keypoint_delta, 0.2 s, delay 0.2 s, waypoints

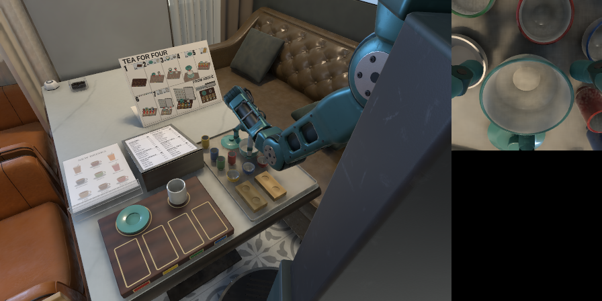R 106 672 731, 0 100 -1, -92 0 -38, 93, tips 0 -55 152, 47 27 152, -47 27 152. Base. Camera 726, 1 69 72, 100 -2 0

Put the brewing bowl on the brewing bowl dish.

R499500500505500503498501497t500502500i499499500m501499500 B500500501
